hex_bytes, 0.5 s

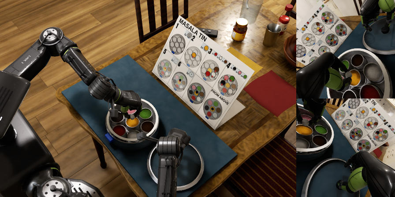R 86 1070 591, 0 100 1, 38 -1 92, 26, tips 15 19 124, 15 75 126, 6 43 74, -10 40 66, -21 39 60. L -67 1057 732, -1 100 0, -94 -1 -33, 6, tips 15 -32 124, 16 -60 125, 7 -45 63, -10 -42 56, -22 -42 51. Base. Camera 1158, 0 79 61, 100 0 0

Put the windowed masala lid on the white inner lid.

6C470982B8098019A1BAF8008008008008008008008008008008008008008008007FC802800800800800FFF800800800800800800800800800800800800800800800800800800
